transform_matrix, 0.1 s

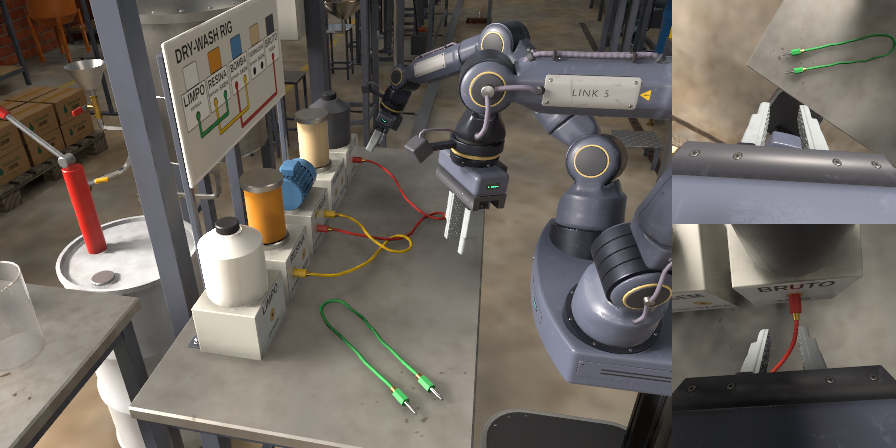R 613 -514 957, 44 -1 -90, -1 -100 0, 32. L 335 321 1181, 9 5 -99, 49 -87 0, 33. Base. Camera 329 1026 1623, 22 -83 -51, -97 -23 -5
right matrix: 0.899 -0.014 0.437 0.613 -0.012 -1.000 -0.007 -0.514 0.437 0.001 -0.899 0.957; gripper: 0.032
left matrix: 0.869 0.488 0.086 0.335 0.485 -0.873 0.053 0.321 0.101 -0.004 -0.995 1.181; gripper: 0.033
base: 0.000 0.000 0.000

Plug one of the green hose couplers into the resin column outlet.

right matrix: 0.925 -0.014 0.379 0.574 -0.014 -1.000 -0.002 -0.488 0.379 -0.003 -0.925 0.990
left matrix: 0.773 0.626 0.104 0.343 0.620 -0.780 0.086 0.321 0.135 -0.002 -0.991 1.156; gripper: 0.032
